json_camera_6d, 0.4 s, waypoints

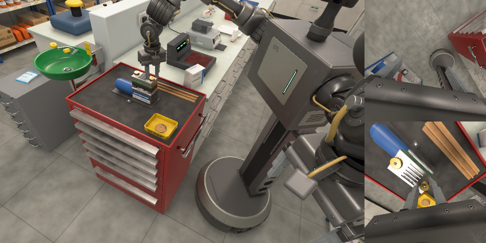R -136 -207 915, -10 69 72, 87 -29 40, 34. L 187 138 340, -10 69 72, -21 -72 66, 110. Camera 1576, 10 -69 -72
{"right": {"position": [-0.136, -0.207, 0.915], "rotation": [-0.489, -0.662, 0.567, 0.866, -0.293, 0.405], "gripper": 0.034}, "left": {"position": [0.187, 0.138, 0.340], "rotation": [-0.973, 0.085, -0.217, -0.210, -0.718, 0.663], "gripper": 0.110}}

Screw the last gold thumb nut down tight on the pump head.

{"right": {"position": [-0.108, -0.245, 0.870], "rotation": [-0.482, -0.665, 0.571, 0.870, -0.287, 0.400], "gripper": 0.070}, "left": {"position": [0.187, 0.139, 0.339], "rotation": [-0.973, 0.084, -0.217, -0.210, -0.718, 0.663], "gripper": 0.110}}
